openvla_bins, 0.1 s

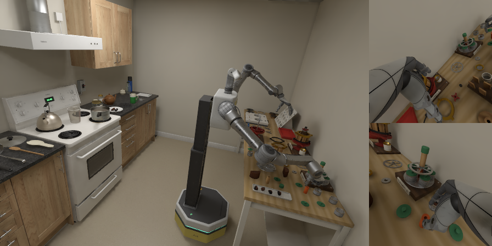R 902 437 1411, -14 76 63, 97 -1 23, 26, tips 14 21 134, 17 80 136, 7 47 80, -11 44 71. L 957 -102 1898, -9 92 37, -83 -28 48, 104, tips 9 10 133, 25 -112 135, 7 -113 135, -11 -113 131. Base. Camera 1772, 9 -92 -37

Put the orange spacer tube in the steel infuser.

127 128 128 129 128 128 63 128 128 128 128 128 128 128 128 128 128 128 128 128 128 128 128 128 128 255 128 128 128 128 128 128 128 128 128 128 128 128 128 128 128
